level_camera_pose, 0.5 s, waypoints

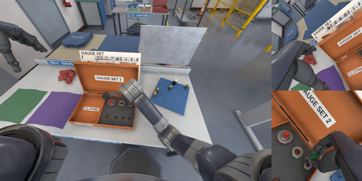R -59 484 321, 0 100 0, -26 0 97, 6, tips 14 34 124, 24 55 126, 5 55 125, -10 43 56, -22 42 51. L -366 192 294, 0 100 0, -9 0 -100, 96, tips 15 12 123, 21 -106 124, 4 -106 125, -13 -107 122, -28 -104 102. Base. Head 5 52. Camera 605, 0 79 61, 100 0 0
R485621330500600500474500597006t500500500i500500500m500500500r500500500l500500500 L408548323500600500491500400096t500500500i500500500m500500500r500500500l500500500 B500500500 E500500

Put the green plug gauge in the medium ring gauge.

R475628333500600500476500597000t503514495i498491497m500494497l501500500
